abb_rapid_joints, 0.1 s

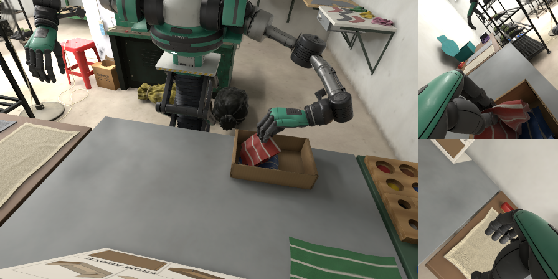R joints 42 108 -31 130 89 -43 23, 445 -324 1012, 10 2 -99, 97 24 10, 60, tips 15 9 125, 21 85 125, 4 84 126, -13 85 122, -28 87 109. L joints 59 69 -52 69 139 -90 -96, 474 359 913, 2 -41 -91, 0 91 -41, 0, tips 14 -38 126, 22 -51 126, 4 -51 125, -12 -47 122, -27 -49 109. Torso joints 229. Base. Camera 1057 269 1357, -76 -10 -65, -18 98 5
T_ROB_R: MoveAbsJ [42.3,108.1,-30.9,130.1,88.5,-43.3,23.2], vmax, fine, tool0;
T_ROB_R: g_MoveTo 60.3;
T_ROB_R: Set_thumb [15.0,8.9,124.5];
T_ROB_R: Set_index [20.8,84.6,124.9];
T_ROB_R: Set_middle [3.6,83.9,125.8];
T_ROB_R: Set_ring [-12.5,84.7,121.7];
T_ROB_R: Set_little [-27.7,87.2,109.1];
T_ROB_L: MoveAbsJ [58.8,68.7,-52.2,69.2,138.6,-90.2,-95.9], vmax, fine, tool0;
T_ROB_L: g_MoveTo 0.0;
T_ROB_L: Set_thumb [14.2,-37.6,125.6];
T_ROB_L: Set_index [21.6,-51.1,125.8];
T_ROB_L: Set_middle [4.1,-51.0,125.1];
T_ROB_L: Set_ring [-12.5,-47.2,121.9];
T_ROB_L: Set_little [-27.2,-49.0,109.1];
Set_torso [228.9];
Set_base [0.0,0.0,0.0];

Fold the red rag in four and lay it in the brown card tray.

T_ROB_R: Set_little [-28.0,87.9,109.0];
T_ROB_L: MoveAbsJ [58.9,67.7,-52.3,66.1,137.5,-91.8,-97.4], vmax, fine, tool0;
T_ROB_L: Set_thumb [16.0,-57.7,118.6];
T_ROB_L: Set_index [20.2,-41.0,121.7];
T_ROB_L: Set_middle [4.4,-46.8,122.9];
T_ROB_L: Set_little [-27.1,-49.0,109.1];
Set_base [0.0,-0.1,0.0];
